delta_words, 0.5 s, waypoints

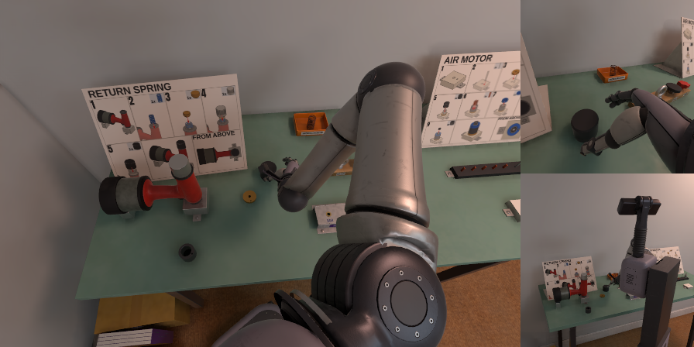R 50 647 435, -49 74 46, 70 1 72, 78, tips 13 -6 104, 20 84 105, 6 85 105, -9 34 55. Base. Head -37 57. Camera 717, 0 84 55, 100 0 0

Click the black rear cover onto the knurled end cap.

R right 1 down 2 away 2 tipaway 0 close 1t500500500i500500500m500500500r500500500 B500500500 E501500
